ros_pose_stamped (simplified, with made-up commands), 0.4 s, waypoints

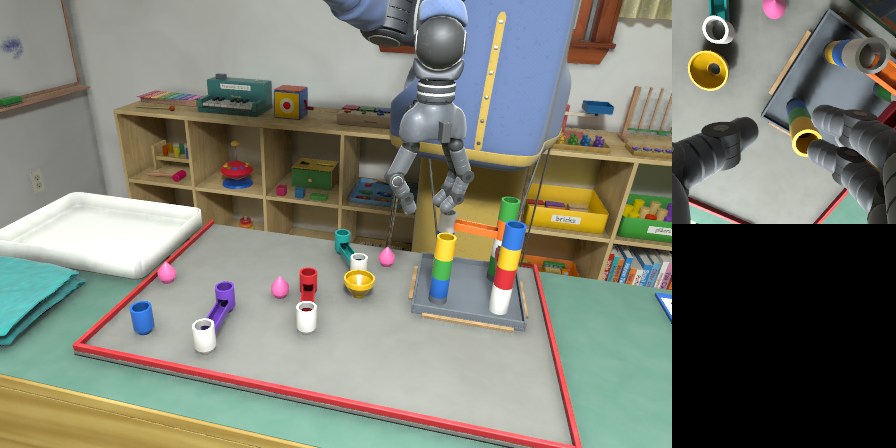R 576 40 209, -3 2 -100, -65 76 4, 40, tips 0 -32 176, 15 31 178, -15 31 178. Base. Camera 1354 229 548, -81 -38 -44, -44 90 3
pose: {position: {x: 0.5763, y: 0.0395, z: 0.2085}, orientation: {x: 0.349, y: -0.937, z: -0.016, w: 0.009}}
gripper: {position: 0.0402}
thumb: {thumb_x: 0.0000, thumb_y: -0.0320, thumb_z: 0.1765}
index: {index_x: 0.0152, index_y: 0.0309, index_z: 0.1778}
middle: {middle_x: -0.0152, middle_y: 0.0305, middle_z: 0.1779}
base: {forward: 0.0000, left: 0.0000, turn_left: 0.000}

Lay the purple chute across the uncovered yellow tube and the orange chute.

pose: {position: {x: 0.6762, y: -0.0650, z: 0.1745}, orientation: {x: 0.278, y: -0.961, z: -0.008, w: 0.000}}
thumb: {thumb_x: 0.0000, thumb_y: -0.0321, thumb_z: 0.1764}
index: {index_x: 0.0152, index_y: 0.0307, index_z: 0.1778}
middle: {middle_x: -0.0152, middle_y: 0.0309, middle_z: 0.1780}
